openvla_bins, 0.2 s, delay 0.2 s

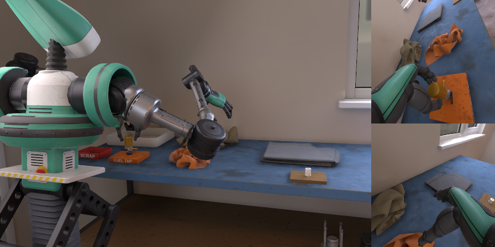R 117 -44 1454, -6 70 71, 99 -7 15, 96, tips 15 -12 123, 21 106 124, 4 106 125, -13 107 122, -28 104 102. L -253 64 1560, 6 98 18, -99 8 -14, 43, tips 15 -17 124, 24 -75 126, 6 -76 125, -10 -40 66, -22 -39 60. Base. Camera 429, -4 -98 -18

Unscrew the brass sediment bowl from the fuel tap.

128 128 128 128 128 128 255 128 128 128 128 128 128 128 128 128 128 128 128 128 128 128 127 128 129 133 188 139 114 128 128 128 128 128 128 128 128 128 128 128 128 128 128 128 128 128 128
